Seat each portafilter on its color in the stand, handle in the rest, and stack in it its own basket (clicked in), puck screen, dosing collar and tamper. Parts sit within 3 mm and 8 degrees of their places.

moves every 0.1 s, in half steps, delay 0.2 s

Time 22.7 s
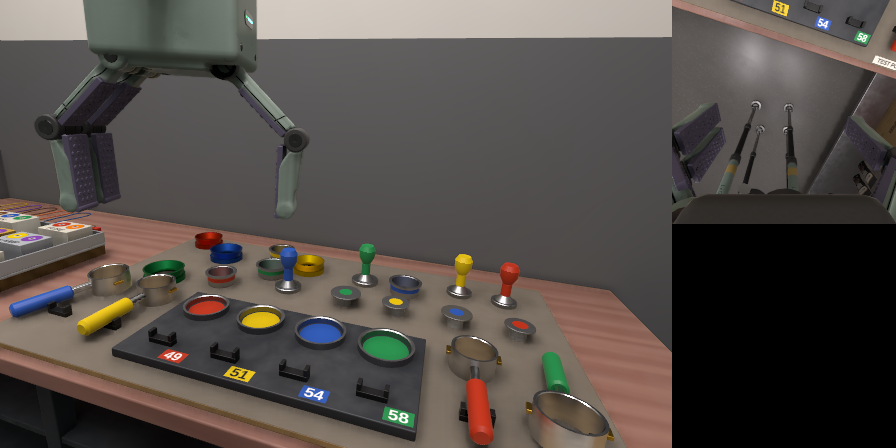C516 R478515310500600500600500500120e400489281

hold
B503501498
B511503494
B522506488
B534509482
B544511476
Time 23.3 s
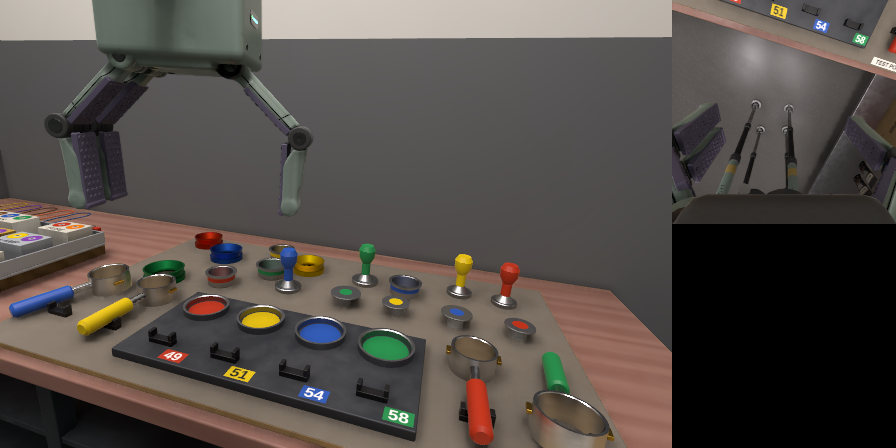C516 R479515313500600500600500498120e401489286

B552512472
B558513469
B561515467
B564515466
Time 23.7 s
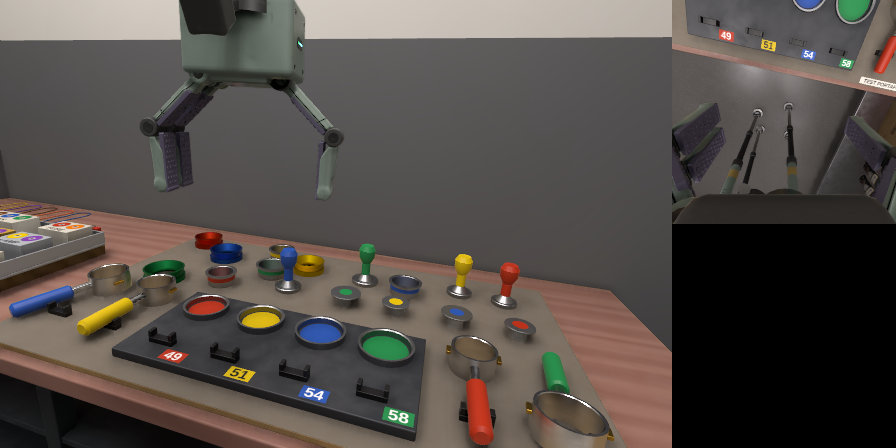C516 R486515333500600500600500490120e406489312

B563515466
B563515466
B558514468
B552512472
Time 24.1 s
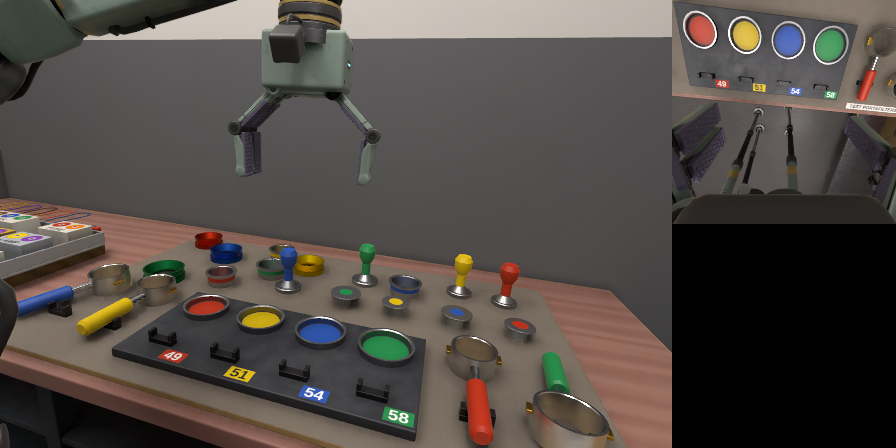C516 R497515357500600500598500480120e415489344

B543510476
B535509480
B524506487
B514504493
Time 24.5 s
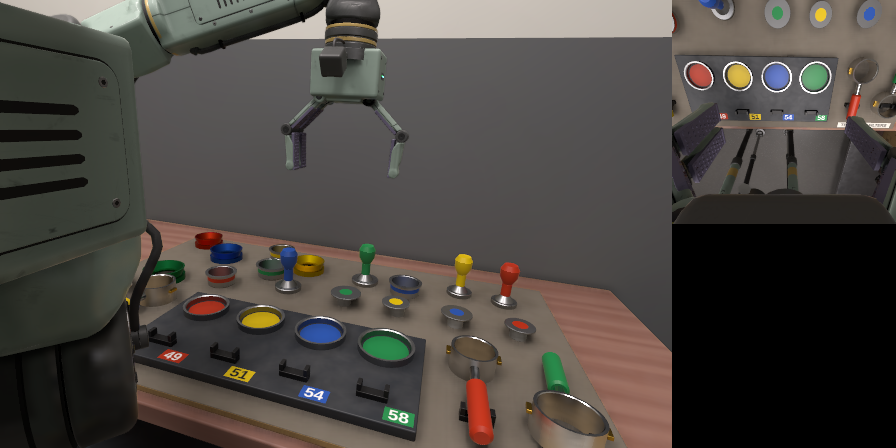C516 R507515373500600500596500473120e424489366

hold
hold
hold
hold
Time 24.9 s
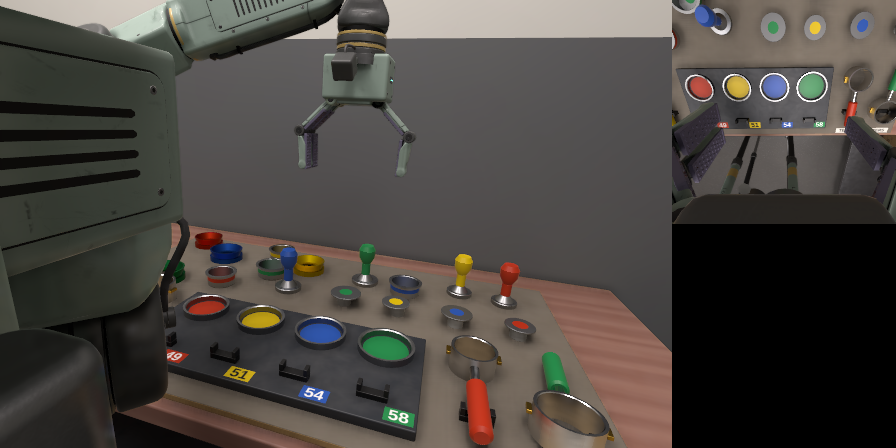C516 R508515375500600500596500472120e425489370

hold
hold
R505520497500500500460
R515542494500500500460
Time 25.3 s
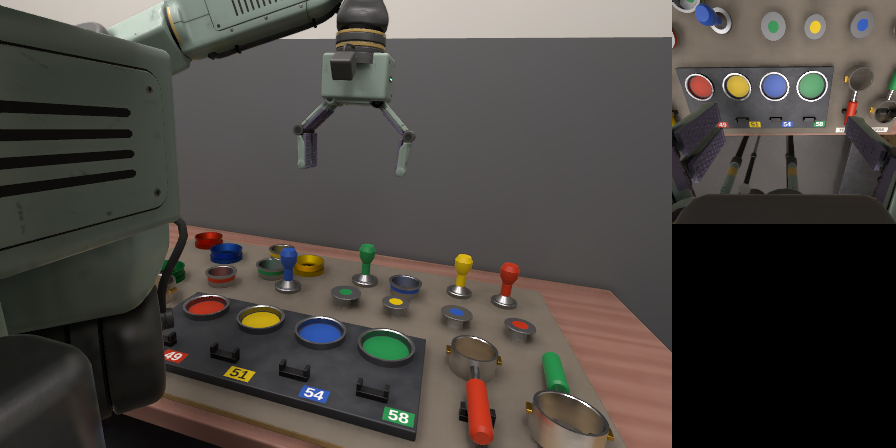C516 R508515375500600500596500472120e425489370

R539556486500502500460
R563560475500504500460
R580556468500504500460e566512535
R586550463501504498460e582522540
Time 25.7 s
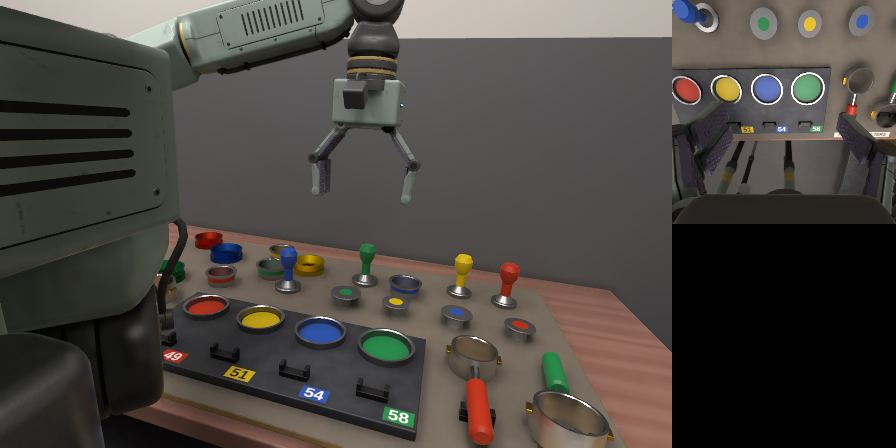C516 R516526372500600500595500470099e430491374

R590548463501506498460e587516531
R592546463503506499460e589510524
R590544463503504499464e596528528
R590544463501504498500e597534524
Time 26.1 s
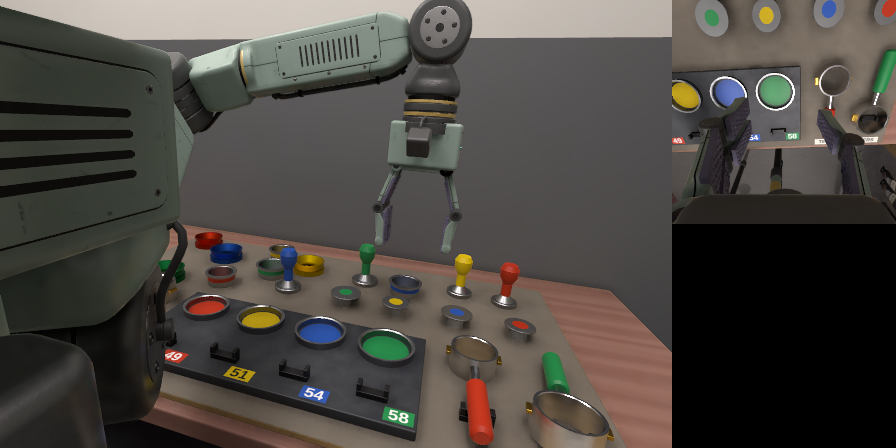C516 R535536364500600501594501466062e449494380

R590546465501504498500
R592546463501504498500
R590544463501504498500
R588546464501504498500
